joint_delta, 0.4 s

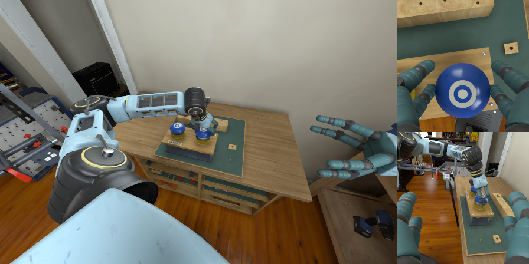R joints 46 25 -20 93 119 -90 33, 445 -43 370, -30 94 -16, 95 32 8, 112, tips 19 -66 131, 19 66 131, -19 66 131, -19 -66 131. L joints 47 76 -49 128 -121 84 -25, 464 316 175, 41 11 -90, 28 -96 1, 69, tips 18 43 131, 19 -43 131, -19 -44 131, -19 44 131. Torso joints 790. Camera 114 53 610, 52 45 -73, 65 -76 0

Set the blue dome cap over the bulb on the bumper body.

L489502493499488485503501t500499500i500500500m500506500r500494501
